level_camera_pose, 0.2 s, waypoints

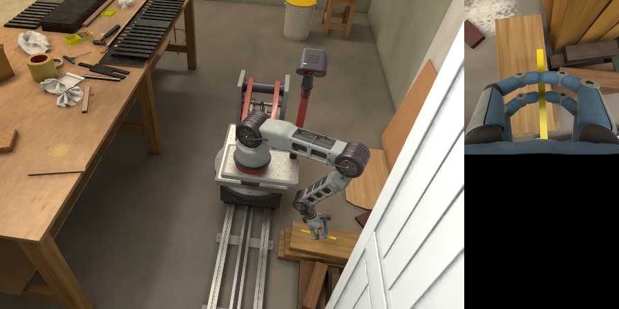R 481 1508 996, 51 84 -16, -30 0 -95, 0, tips 18 -7 130, 18 6 129, -18 11 131, -18 -11 131. Base. Camera 1755, 2 70 72, 100 -2 0
R620877499551584484470500405000t500500500i500500500m500500500r500500500 B500500500

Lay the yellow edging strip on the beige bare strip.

R619874491550584480463500407000t500500499i500499500m500496498r500504498
